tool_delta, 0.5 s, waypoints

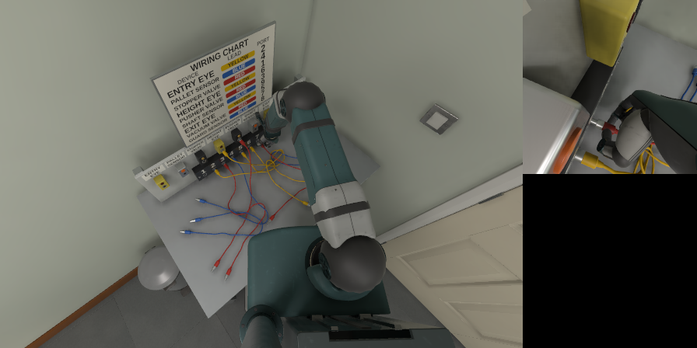R -1 896 631, -60 80 -6, 71 56 42, 3, tips 19 33 107, 18 58 109, 7 45 62. Camera 941, 0 88 47, 100 0 0

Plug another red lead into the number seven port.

R506499502500500500497t501507496i502491495m500500500
